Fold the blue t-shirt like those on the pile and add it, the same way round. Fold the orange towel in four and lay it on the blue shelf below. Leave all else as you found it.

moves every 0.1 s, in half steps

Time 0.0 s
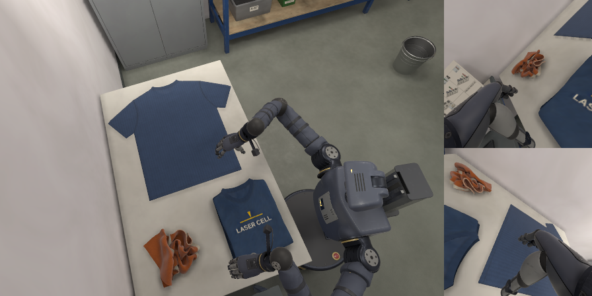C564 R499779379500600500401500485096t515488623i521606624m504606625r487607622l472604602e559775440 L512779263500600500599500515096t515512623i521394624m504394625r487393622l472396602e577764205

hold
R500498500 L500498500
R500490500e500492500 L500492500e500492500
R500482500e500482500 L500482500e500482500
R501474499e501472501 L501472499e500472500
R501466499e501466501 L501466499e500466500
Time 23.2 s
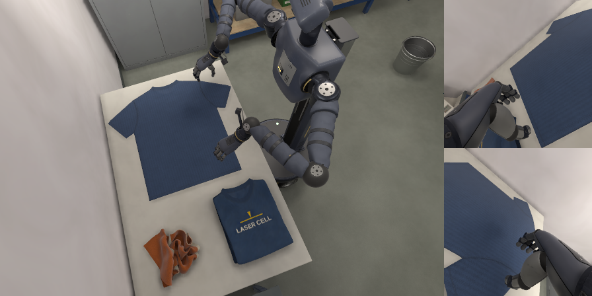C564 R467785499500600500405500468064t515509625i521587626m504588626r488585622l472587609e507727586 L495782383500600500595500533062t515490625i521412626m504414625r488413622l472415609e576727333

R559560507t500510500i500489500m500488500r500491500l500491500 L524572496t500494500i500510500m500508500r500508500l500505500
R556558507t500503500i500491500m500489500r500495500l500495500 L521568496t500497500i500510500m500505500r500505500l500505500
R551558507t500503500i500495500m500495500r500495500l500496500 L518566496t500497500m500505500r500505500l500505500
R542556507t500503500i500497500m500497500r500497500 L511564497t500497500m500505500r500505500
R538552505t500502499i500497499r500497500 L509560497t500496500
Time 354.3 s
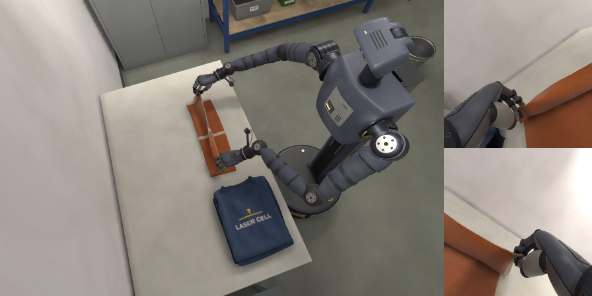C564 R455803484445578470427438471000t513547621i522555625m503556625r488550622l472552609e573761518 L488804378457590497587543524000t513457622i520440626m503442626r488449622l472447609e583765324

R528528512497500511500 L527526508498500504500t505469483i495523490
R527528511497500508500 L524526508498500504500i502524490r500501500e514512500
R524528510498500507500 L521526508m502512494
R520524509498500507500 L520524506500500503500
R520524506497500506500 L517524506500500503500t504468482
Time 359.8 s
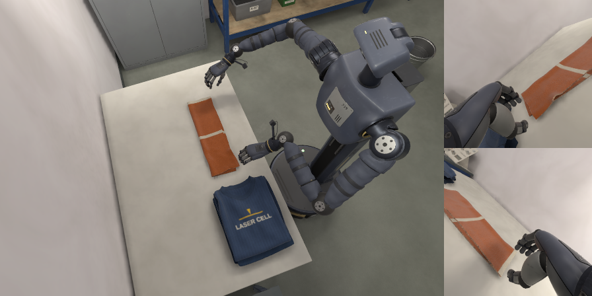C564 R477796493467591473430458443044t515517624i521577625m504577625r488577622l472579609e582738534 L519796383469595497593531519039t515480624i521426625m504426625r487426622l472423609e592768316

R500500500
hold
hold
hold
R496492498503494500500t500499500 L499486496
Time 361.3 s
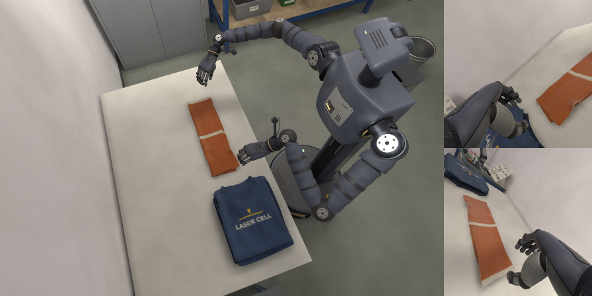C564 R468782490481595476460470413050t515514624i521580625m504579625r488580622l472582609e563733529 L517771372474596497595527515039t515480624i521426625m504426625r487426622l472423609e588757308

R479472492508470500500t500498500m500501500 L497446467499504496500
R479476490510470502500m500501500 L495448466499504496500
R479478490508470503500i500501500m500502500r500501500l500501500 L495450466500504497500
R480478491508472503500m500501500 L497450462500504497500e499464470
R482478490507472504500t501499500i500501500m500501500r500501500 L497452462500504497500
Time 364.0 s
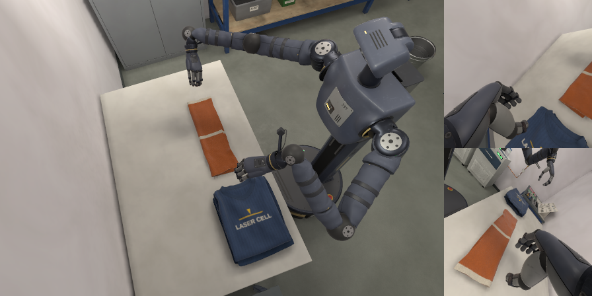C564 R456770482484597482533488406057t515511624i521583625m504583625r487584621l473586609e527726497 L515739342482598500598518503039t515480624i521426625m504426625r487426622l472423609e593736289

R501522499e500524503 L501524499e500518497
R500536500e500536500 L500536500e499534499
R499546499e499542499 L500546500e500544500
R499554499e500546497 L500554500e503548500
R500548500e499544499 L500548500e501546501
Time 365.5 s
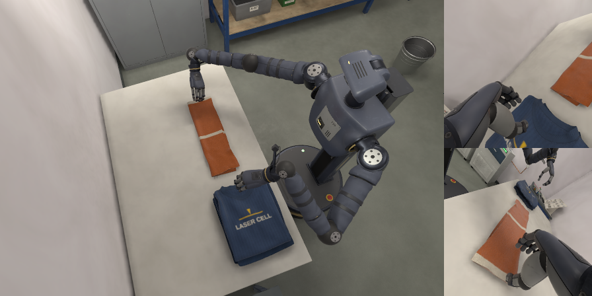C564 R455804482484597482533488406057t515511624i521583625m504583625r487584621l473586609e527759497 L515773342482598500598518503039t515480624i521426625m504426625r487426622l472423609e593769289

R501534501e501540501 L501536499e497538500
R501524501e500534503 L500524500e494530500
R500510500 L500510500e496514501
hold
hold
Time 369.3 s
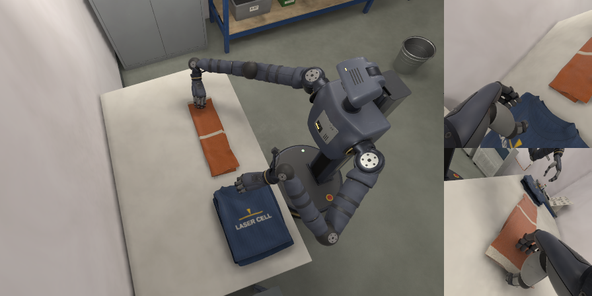C564 R456819481483597483534490407054t515513625i521582626m504582625r487580622l473581610e527769495 L515778342482598500598518503039t515480624i521426625m504426625r487426622l472423609e593775289

R502506496t503536490i500480497m500488498r500496500l500497500
R502504496499500499500t503525493i500483497m500488499r500493500l500493500
R502504496t501508498i500489498m500491499r500490500l500490500
R503504497t499497502i500496499m500496500r500493500
R503504497t499489504i500502501m500503501r500499500l499500500
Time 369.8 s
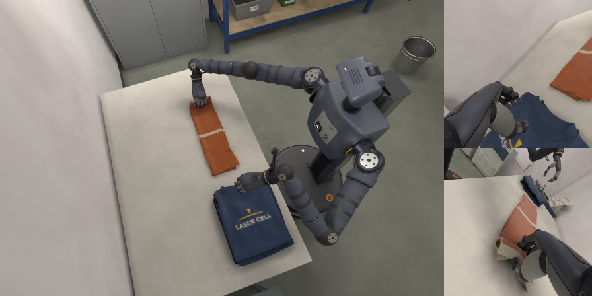C564 R456820480484597482534489407011t517541619i521566624m504567623r487570622l473571609e527770495 L515778342482598500598518503039t515480624i521426625m504426625r487426622l472423609e593775289

Rt498482505i500507502m500506502r500504500l500504500
R502504496t499482504i500508502m500506502r500505500l500505500
Rt499489502i501506501m500502501r500502500l500502500
R500506497t500493501i501504501
R500508497t500496501i501500501m500498500r500497500l500498500
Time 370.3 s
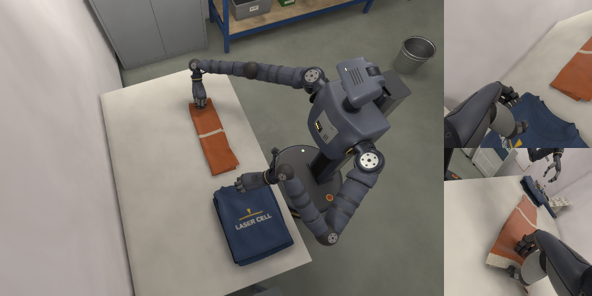C564 R456819479484597482534489407033t515524624i521572625m504573625r487574622l472576610e528771496 L515778342482598500598518503039t515480624i521426625m504426625r487426622l472423609e593775289

R500508497t500496501
R502508496t500502500i500498500r500494500l500493500
R502508496t501512498i500493498m500497499r500494500
Rt502523494i499488497m500494498
R500506497t503528490i499485496m500492498l500498500
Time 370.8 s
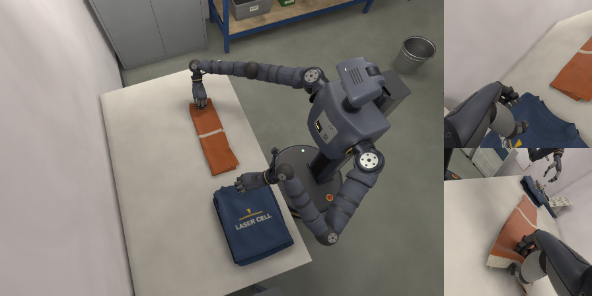C564 R457820478484597482534489407017t516535622i521566624m504568624r487566622l472569610e529772497 L515778342482598500598518503039t515480624i521426625m504426625r487426622l472423609e593776289

R500504497t503524490i500485496m500492498r500497500l500497500
R500506497t502515494r500497500l500496500
R502506496t502516493i500486496m500494499r500497500l500496500
R502506496t502515494r500497500l500497500
R502506496t502517493i499486496m501494499r500497500l500497500
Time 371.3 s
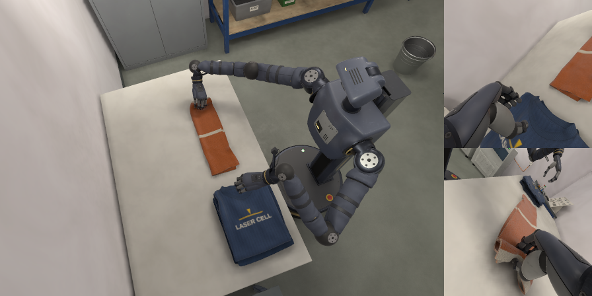C564 R457820477484597482534488407006t516541621i521562624m504563624r487562622l472563610e529773497 L515778342482598500598518503039t515480624i521426625m504426625r487426622l472423609e593775289

Rt502517493m501494498r500497500
R500506497t503521490i499484494m500492497l501498500
R502508496r500498500
R500506494t503524488i499482494m500491497l500499500
R502506496t504525488
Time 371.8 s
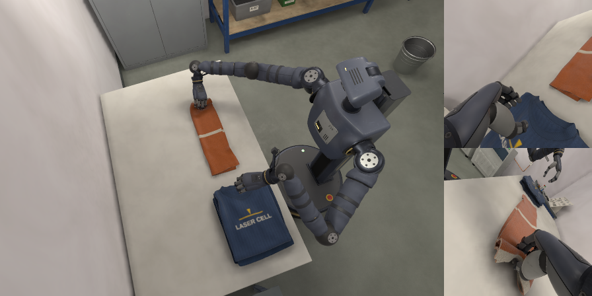C564 R457820476484597482534488407005t515542621i520562625m503562624r487558622l473561610e530773498 L515778342482598500598518503039t515480624i521426625m504426625r487426622l472423609e593775289

R502506496t504525487i500481493m501491497r500499500l500499500
R502508496t504526486i500480492m501490496r500498500l500498500
R502508496
R502508496
hold
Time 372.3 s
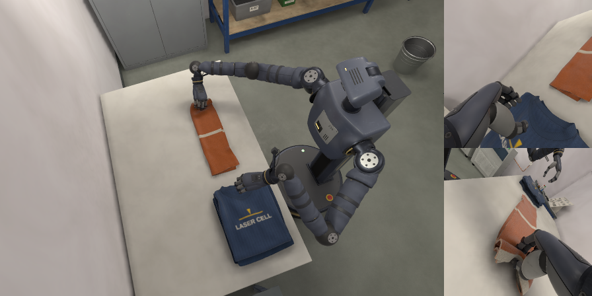C564 R458819475484597482534488407005t516542621i522562625m504562625r487556622l472559610e530774498 L515778342482598500598518503039t515480624i521426625m504426625r487426622l472423609e593775289

Rt504527486
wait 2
Ri498480492l500499500
hold
Ri499479492
Rm501489496
Rt504527486
Rr500499500
hold
R499500501500500500500
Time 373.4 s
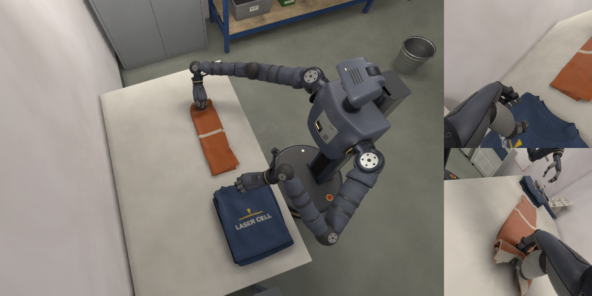C564 R458819475484597482534488407004t516542622i522562625m505562625r487555622l472558610e530774498 L515778342482598500598518503039t515480624i521426625m504426625r487426622l472423609e593775289

R500492500503500500500
R501482499t503528485l500499500
R503472497503500500500t502524488i497481493m500490496
R503466494503500500500t501516493i498485495m500492497
R503466492504500502500t501510497i499489497m500494498r500499500
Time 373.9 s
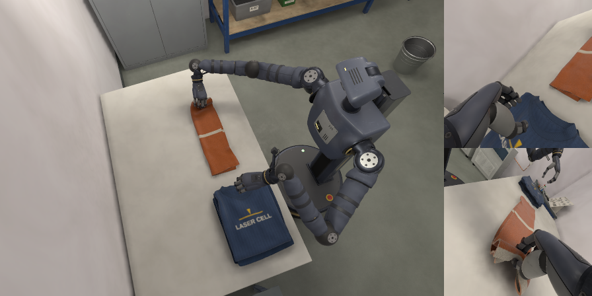C564 R458814474484597484534490406005t516542622i521562626m504561625r487555622l472557610e531773500 L515778342482598500598518503039t515480624i521426625m504426625r487426622l472423609e593775289

R503466489504500502500
R505464487506500500500i499488496
R506462483m500493497l500499500
R506462478503500500500
R509460475504500502500
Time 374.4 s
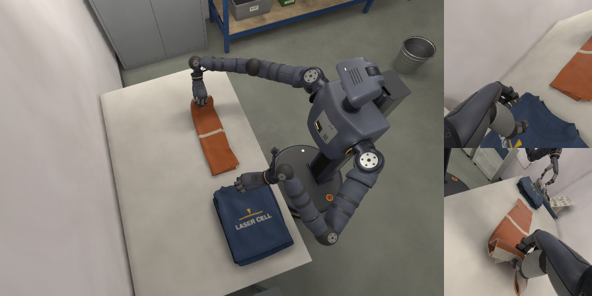C564 R459804470483598488534495406006t516540623i522562626m504561626r487554622l472556610e531771502 L515778342482598500598518503039t515480624i521426625m504426625r487426622l472423609e593775289

R511460471506500500500
R512460466506500500500t501512495
R512460461504500502500
R514462456504500502500
R517464451506500500500
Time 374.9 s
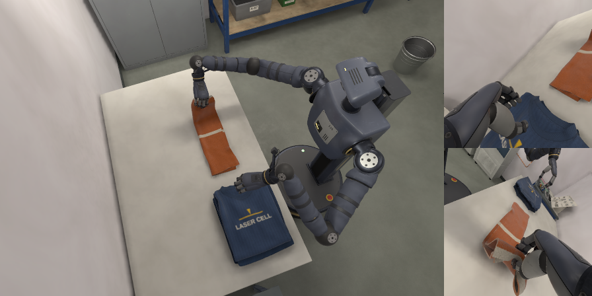C564 R462793460482598494534500406006t516540623i522562626m504561626r487554622l472556610e531769502 L515778342482598500598518503039t515480624i521426625m504426625r487426622l472423609e593775289

R518466447506500500500
R518470441506500500500e489490488
R520472437506500500500
R521476435504500502500
R523480434504500502500
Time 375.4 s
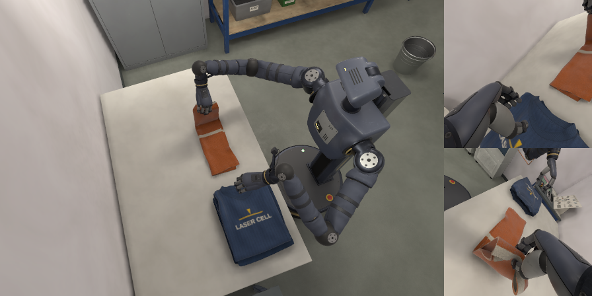C564 R468785444481598499534506406006t516540623i521561626m504560625r487554622l472556610e528768498 L515778342482598500598518503039t515480624i521426625m504426625r487426622l472423609e593775289

R523484431506500500500
R524488430507500502500
R526494428507500502500
R524498430504500502500
R523502431504500502500
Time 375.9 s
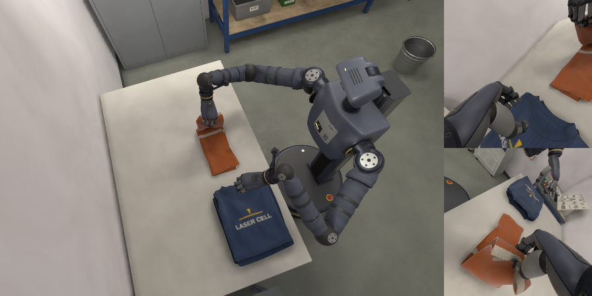C564 R474782425480598505533512406006t516540623i521561626m504560625r487554622l472556610e524769489 L515778342482598500598518503039t515480624i521426625m504426625r487426622l472423609e593775289

R523506431506500500500
R521512433507500502500
R521516435507500502500
R523520440506500500500
R521524444504500502500
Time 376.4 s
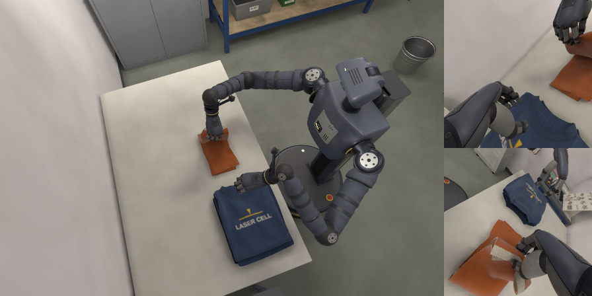C564 R480786408480597512533518407006t516539623i521561626m504560625r487554622l472556610e521770478 L515778342482598500598518503039t515480624i521426625m504426625r487426622l472423609e593775289

R517528448504500502500
R515530452506500500500
R515532458506500500500
R515534461504500502500
R512534466506500503500
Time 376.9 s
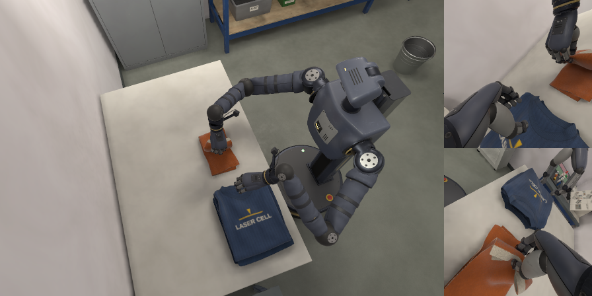C564 R485795395479596517533523408006t516539623i521561625m504560625r487554622l472556610e520774470 L515778342482598500598518503039t515480624i521426625m504426625r487426622l472423609e593775289

R511534471506500503500
R509536475504500502500
R508536479503500500500
R506536486504500502500
R506534489504500502500
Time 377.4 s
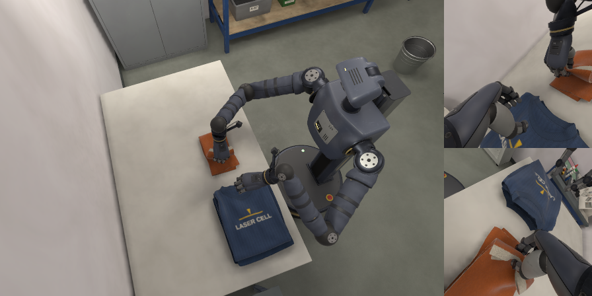C564 R487805389477595521532528410006t516539623i521561625m504560625r487554622l472556610e521777465 L515778342482598500598518503039t515480624i521426625m504426625r487426622l472423609e593775289

R503532492503500500500e500504494
R502530493503500500500
R502526496504500502500
R501526499
R500516500
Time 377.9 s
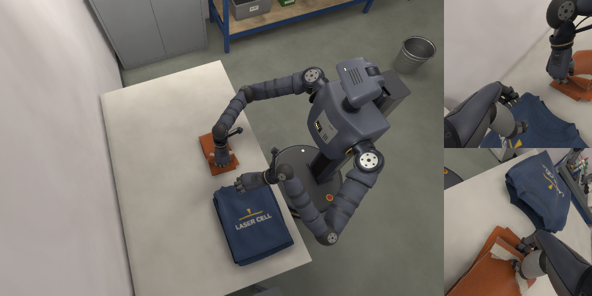C564 R487813387477594524532531411006t516539623i521561625m504559625r487554622l472556610e521779464 L515778342482598500598518503039t515480624i521426625m504426625r487426622l472423609e593776289

R500506500
hold
R500500500501500499500
hold
hold
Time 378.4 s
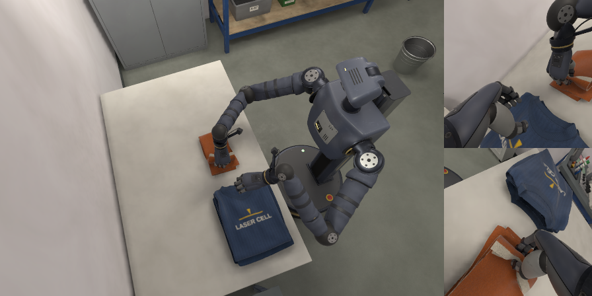C564 R487814387477594525532531411006t516539623i521561625m504559625r487554622l472556610e521780463 L515778342482598500598518503039t515480624i521426625m504426625r487426622l472423609e593776289

hold
R501498499497500500500t500511497i499491498m500496499r500501500l500502500
Rt499502499i499496499m500499500r500504500l500505500
Rt499493501i500502500m500503500r500509500l500506500
R501498499499500499500t499490501i500504500m501505500r500509500l500506500
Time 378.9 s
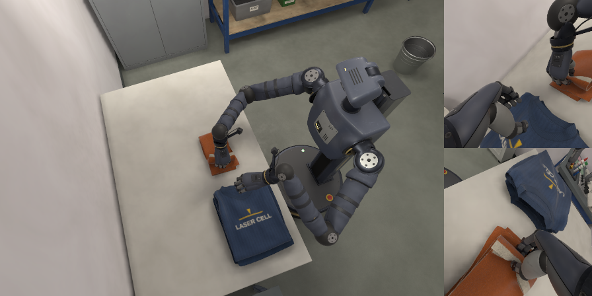C564 R488813387477595524532530410012t515534624i521562626m504561625r487561622l472561610e521780464 L515778342482598500598518503039t515480624i521426625m504426625r487426622l472423609e593776289

R502498496497500500500t499493501i500502500m501504500r500505500l500506500
R502498496497500500500t500491500i500505499m500505500r500505500l500508500
R500498497496500498500t500496500i500503500m500503500r500503500l500505500
R500498497494500497500t500496500i500505500m500505500r500505500l501506500
R503498497494500497500t500498500r500504500
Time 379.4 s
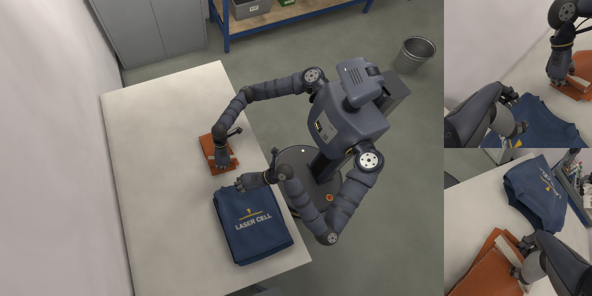C564 R488813386479596520533526409028t515525624i521568626m504569625r487568622l473571610e522780464 L515778342482598500598518503039t515480624i521426625m504426625r487426622l472423609e593776289

R503496497494500497500t500496500i500504500m500504500r500505500l500505500
R502496496493500498500
R502496496492500497500t500495500i500504500m500504500r500504500l500504500
R502494496492500497500t500497500
R502494496492500497500t500495500i500505500m500505500r500505500l500504500
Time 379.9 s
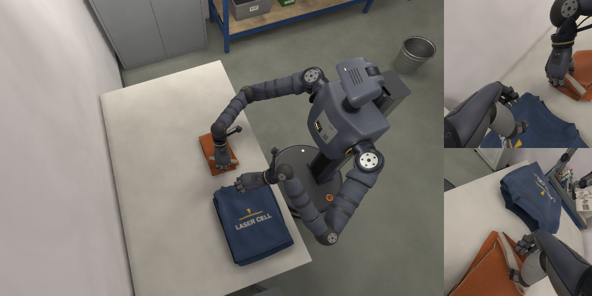C564 R488812384481597513533519408039t515520624i521574626m504574625r487574622l473577610e522782465 L515778342482598500598518503039t515480624i521426625m504426625r487426622l472423609e593776289

R503494494489500497500t500497500i500503500m500503500r500503500
R503494494489500497500t500495500i500505500m500505500r500505500l500505500
R503496494492500497500m500503500
R502496496
hold
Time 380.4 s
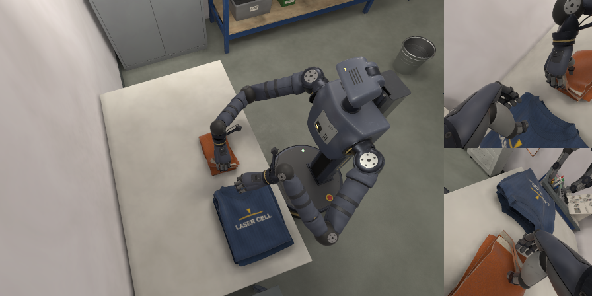C564 R489810383484598506534511407050t515514624i521579626m504579625r487580622l472582610e523783466 L515778342482598500598518503039t515480624i521426625m504426625r487426622l472423609e593776289

hold
R500500500
hold
hold
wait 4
R503498494496500498500t500499500i500501500m500501500r500501500l500501499
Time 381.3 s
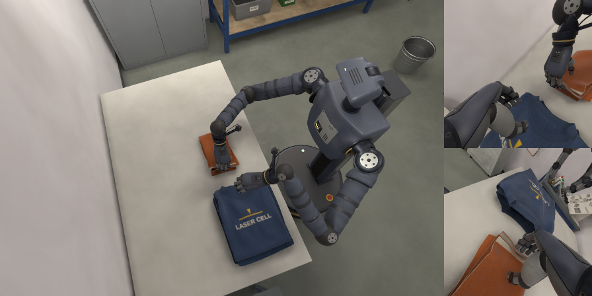C564 R489810383484598506534511407050t515514624i521579626m504579625r487580622l472582610e523783466 L515778342482598500598518503039t515480624i521426625m504426625r487426622l472423609e593776289

R505498487492500497500t500498500i500502500m500503500r500502500l500502499
R506496486490500496500l500502500
R505494487490500496500t500497500i500503500m500503500r500503500l500503500
R504492490490500496500
R502492493493500496500t501497500i500503500m500503500r500503500l500503500
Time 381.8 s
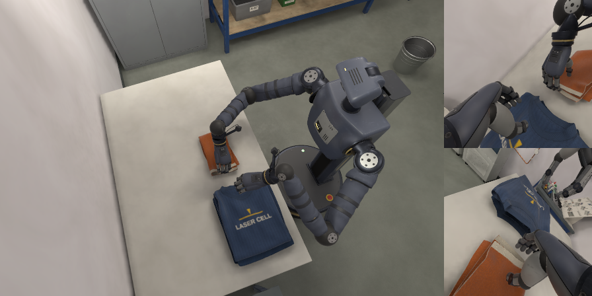C564 R490809379487599498534502406056t514511624i521583626m504583625r487583622l472585609e524785465 L515778342482598500598518503039t515480624i521426625m504426625r487426622l472423609e593776289

R502488496493500496500l500502500
R501482499494502497500t500496500i500503500m500503500r500503500l500503500
R503476500494502497500t500497500
R503472500494500497500t500496500i500504500m500503500r500504500l500503500
R503474500m500503500
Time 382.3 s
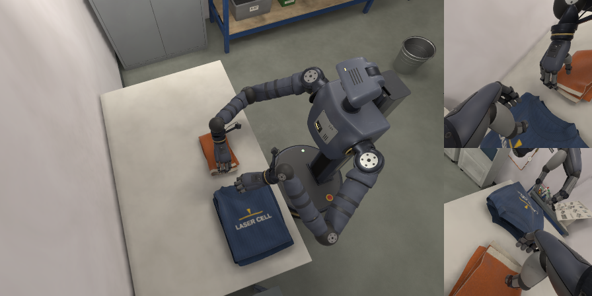C564 R491804378491599492533496406065t515507624i521587626m504587625r487587622l472590609e524784466 L515778342482598500598518503039t515480624i521426625m504426625r487426622l472423609e593776289

R501478501499500499500t500496500i500504500m500504500r500504500l500502499
R501484504500500497500l500503499
R500490508500500497500t500496500i500504500m500504500r500504500l500505498
R498494518t500497500
R496496528t500496500i500504500m500504500r500504500l500505498
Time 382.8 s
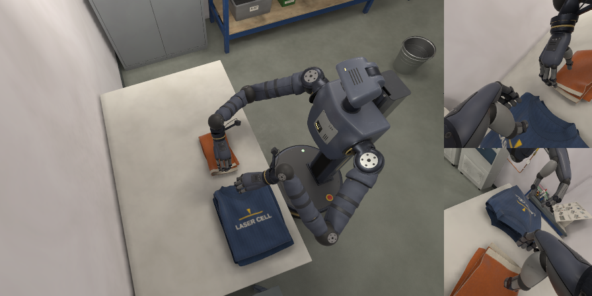C564 R491800380492599491533495406076t515502624i521593626m504592625r487593622l473592608e523783467 L515778342482598500598518503039t515480624i521426625m504426625r487426622l472423609e593776289

R495498535501500499500t500497500
R493498539t500496500i500503500m500503500r500503500l499505498
R493498539503500500500
R493500537503500500500t500498500i500502500m500503500r500502500l500502499
R495502532m500502500
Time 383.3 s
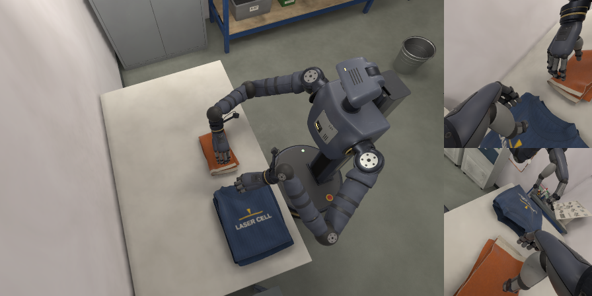C564 R489799390493599493533496406085t515496624i521597626m504597625r487597622l472598606e524783474 L515778342482598500598518503039t515480624i521426625m504426625r487426622l472423609e593776289

R495506530504500499500t500499500i500502500m500502500r500502500
R492510527t500499500
R492514527503500500500t500499500m500501500r500502500l500502499
R494520528503500500500t500499500m500501500
R494524525
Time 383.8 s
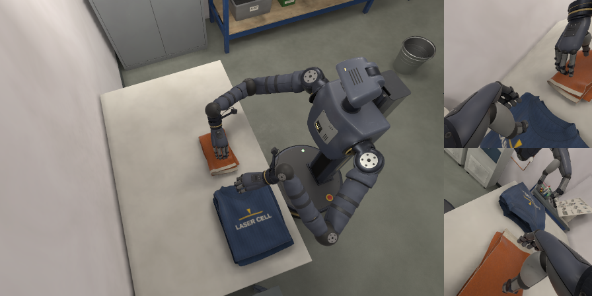C564 R488803398493600496533498406089t515495624i521599626m504599625r487600622l473598606e526783479 L515778342482598500598518503039t515480624i521426625m504426625r487426622l472423609e593776289

R494526525503500500500
R494524522504500499500
R497516514
hold
hold
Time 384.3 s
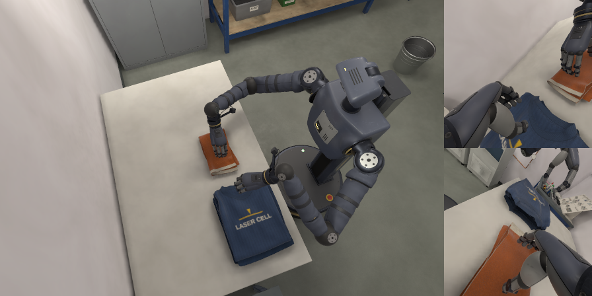C564 R487808403494600498533500406089t515494624i521599626m504599625r487600622l473598605e527784482 L515778342482598500598518503039t515480624i521426625m504426625r487426622l472423609e593776289

hold
hold
R493502504
R486504508
R481508509
R480512511
